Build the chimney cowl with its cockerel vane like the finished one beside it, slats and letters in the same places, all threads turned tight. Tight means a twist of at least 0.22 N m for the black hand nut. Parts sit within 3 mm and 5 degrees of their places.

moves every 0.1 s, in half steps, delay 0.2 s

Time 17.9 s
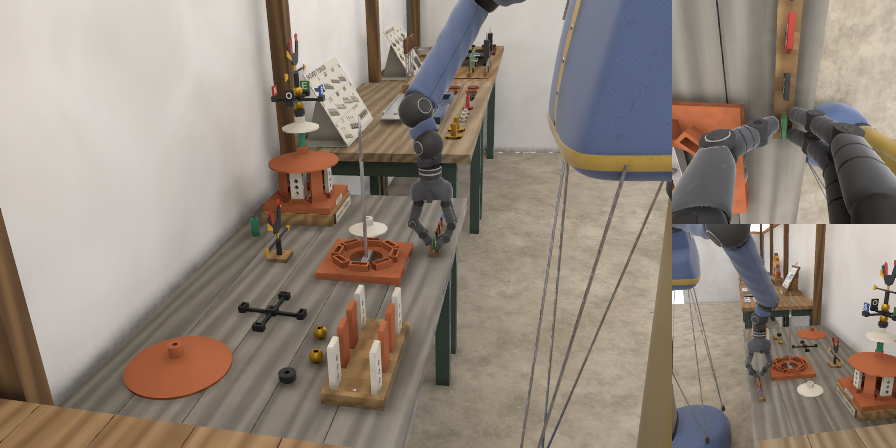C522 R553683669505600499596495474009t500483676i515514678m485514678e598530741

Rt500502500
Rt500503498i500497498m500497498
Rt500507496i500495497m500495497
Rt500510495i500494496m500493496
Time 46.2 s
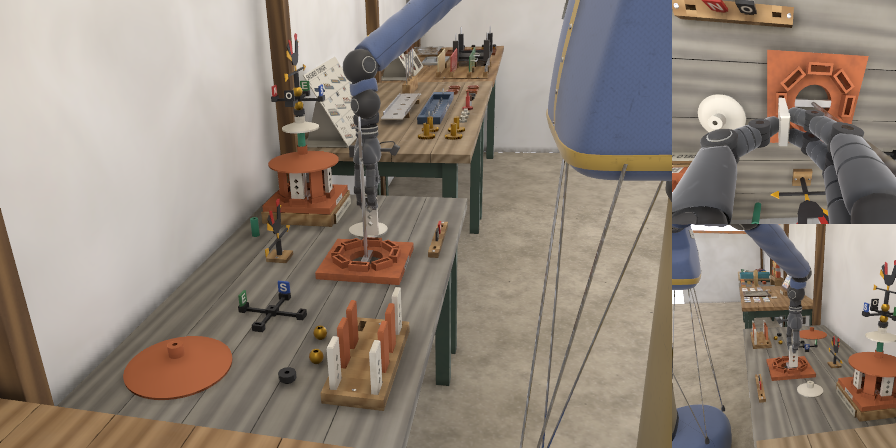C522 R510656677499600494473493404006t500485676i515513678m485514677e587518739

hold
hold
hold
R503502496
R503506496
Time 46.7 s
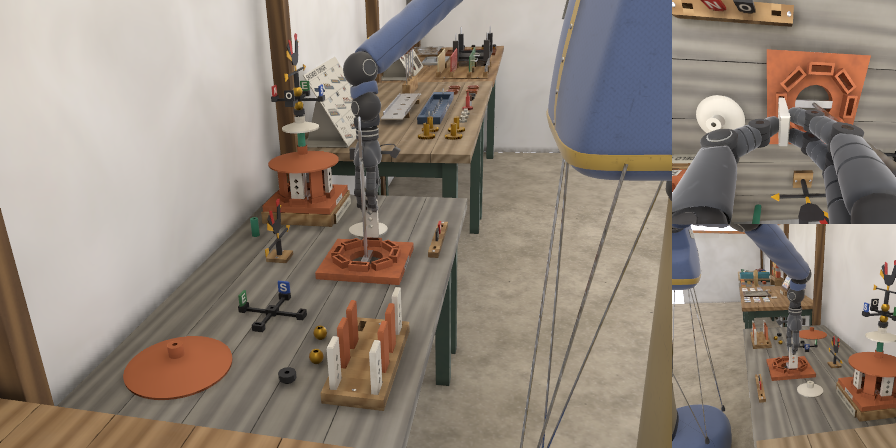C522 R510657677499600494472494404006t500485676i515513678m485514677e586518739

R503508496501500502500
R501506497
R502508499
R502508499
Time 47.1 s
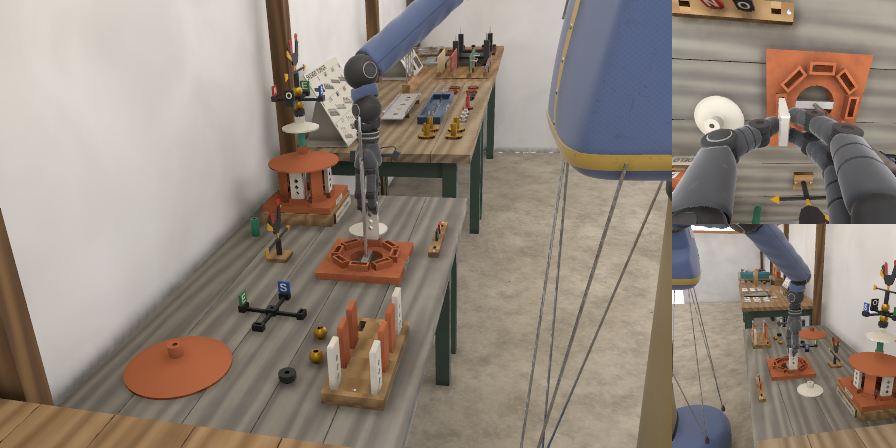C522 R510659676498600494472494404006t500485676i515513678m485514677e586519739

R503508496
R501506497
R502506499
R502506499
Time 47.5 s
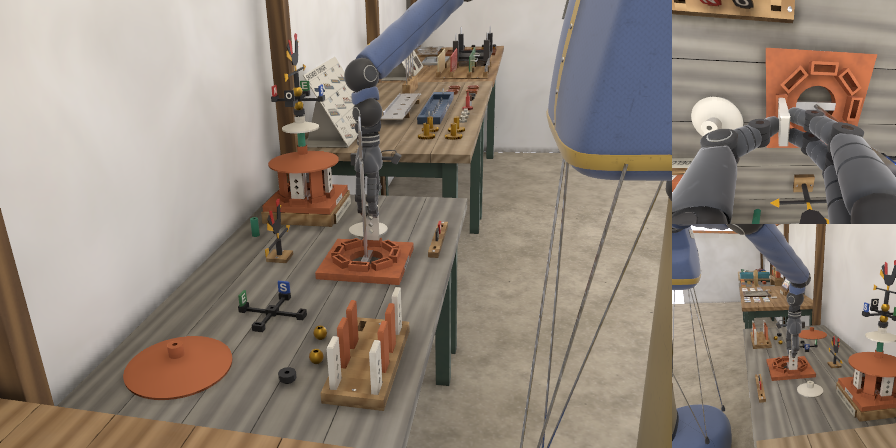C522 R511662676498600494472494404006t500485676i515513678m485514677e586520738

R501504497
R501502497
hold
hold
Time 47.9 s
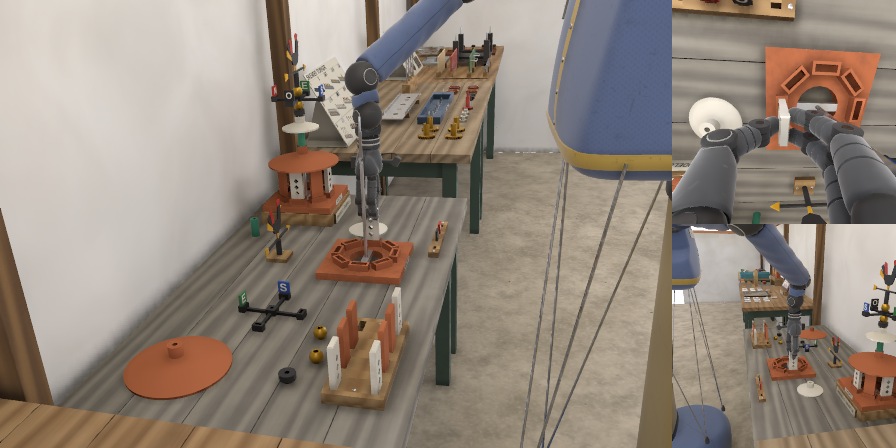C522 R510663676498600494472494404006t500485676i515513678m485514677e585521738

R502498499t500514494i500488495m500489496
R502500499t500505498i500495499m500496499
R501498497t500499500i500501500m500501500
R501494497t500498500i500502500m500502500
R501484497t500497500i500503500m500503500
R502468499t500497500i500504500m500504500e506484503
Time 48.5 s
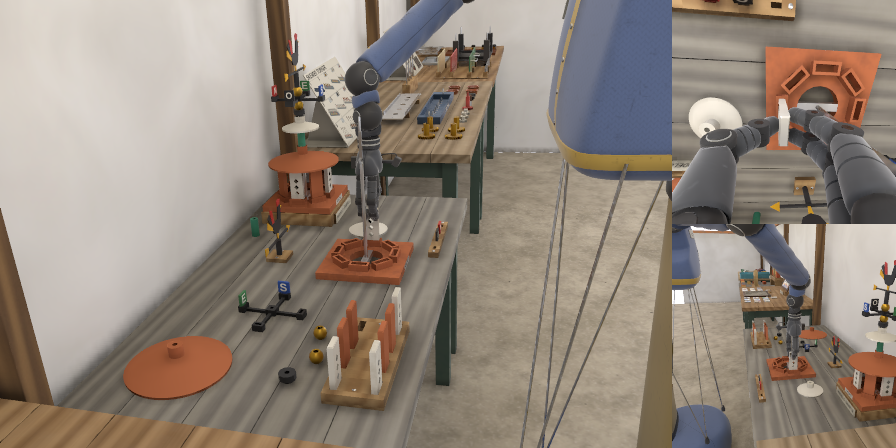C522 R511663677498600494472494404008t500483676i515514678m485514678e585521738

R504442498500498500500t500494500i500506500m500506500e518474509
R508428498500494500500t500496500i500506500e526470511
R523438501500484500500
R540458499499472498500
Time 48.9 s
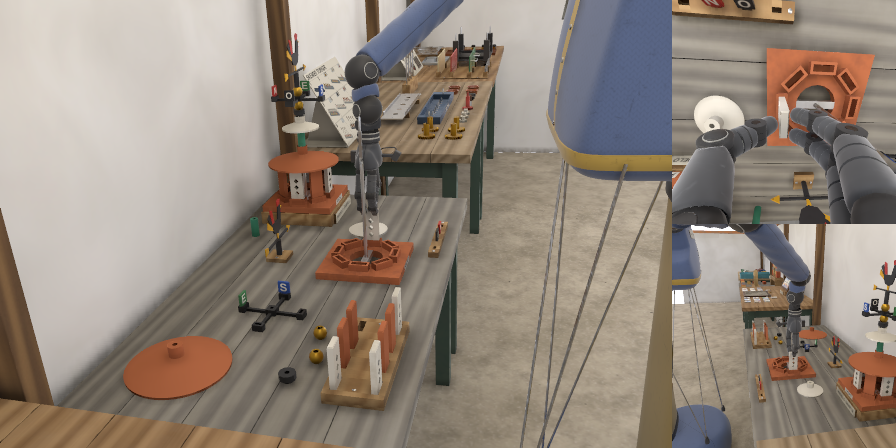C522 R511657677498600494473493404017t500479676i515518678m485519678e587518739

R550474478499466498500t500499500m500501500
R546482451500462500500
R535488420502462499500
R524492399502462499500e439502483
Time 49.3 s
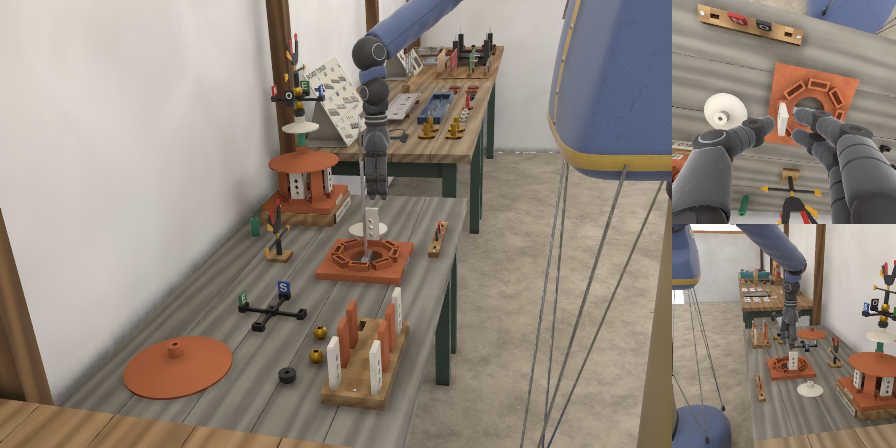C522 R518648676499600493490493401023t500477676i515522678m485522678e594514741

R511494388500464500500e417504472
R503496385499466498500e408506467
R496498385499468498500e399512459
R489498386500468500500
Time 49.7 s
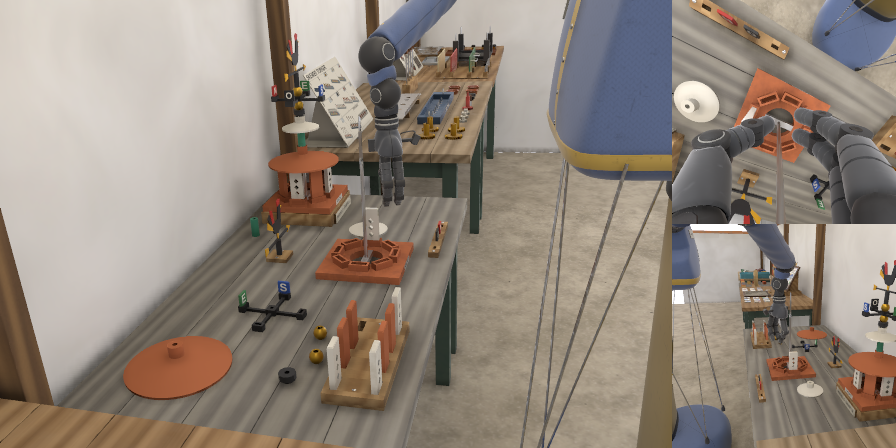C522 R523646657500600494517494402024t500476676i515522678m485522678e583515738

R483500387500470500500
R478498390500470500500e394516436
R475500389500470500500e392512428
R471500389500472500500e397512425
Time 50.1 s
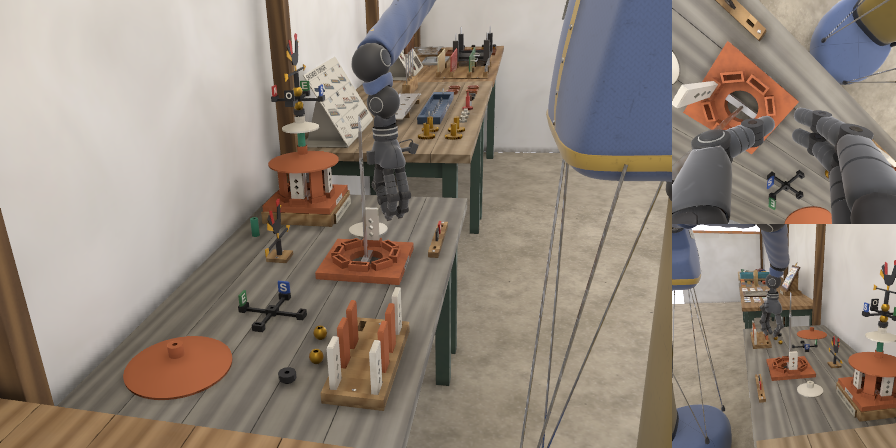C522 R521647633502600495539494408024t500476676i515522678m485522678e559517727

R469500390500472500500e402510421
R470500392500470500500e407512414
R468500392498470501500e415508412
R467500391498470501500
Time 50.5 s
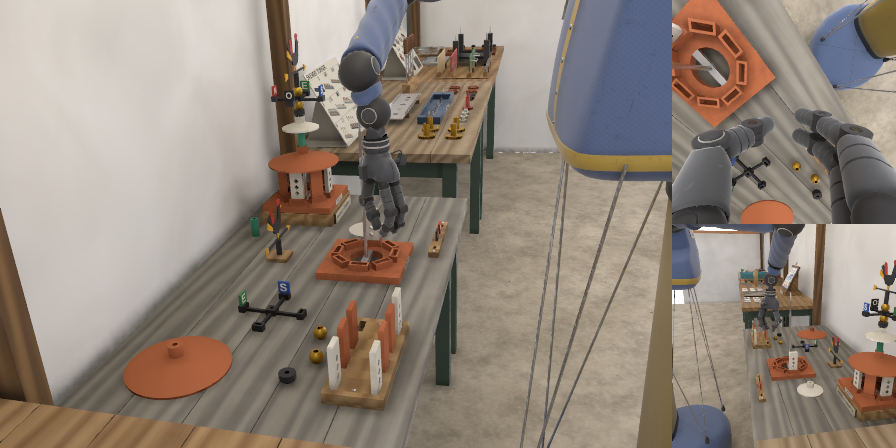C522 R515647610503600496558494419024t500476676i515522678m485522678e535520709

R465502392499470503500
R465504392501470502500
R465504392500470500500e434508401
R465506392500468500500e439506399
